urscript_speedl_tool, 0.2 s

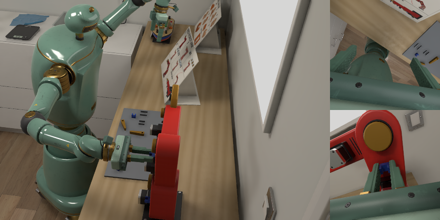R 5 840 894, 100 -1 -10, -10 17 -98, 19. L 4 786 1729, -14 99 1, 28 5 -96, 110. Base. Camera 1128, 4 59 81, 100 -6 0

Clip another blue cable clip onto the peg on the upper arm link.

speedl(in_tool([-0.001, 0.001, 0.017, 0.00, 0.00, 0.00]), a=5) # right
rq_move(255) # right
speedl(in_tool([0.000, 0.000, 0.000, 0.00, 0.00, 0.00]), a=5) # left
rq_move(0) # left
set_base([0.000, 0.000, 0.00])
